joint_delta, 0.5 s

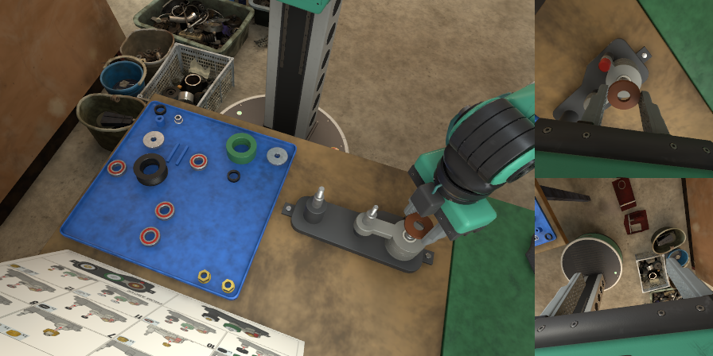R joints 117 76 -84 123 -66 113 -128, 398 -379 1161, 0 0 -100, 0 -100 0, 110. L joints 110 77 -114 114 -88 84 -9, 485 438 946, 0 0 -100, 70 71 0, 42. Torso joints 605. Camera 822 317 1472, -48 -20 -85, -45 89 4

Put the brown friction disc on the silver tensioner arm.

L479519496514476451498490
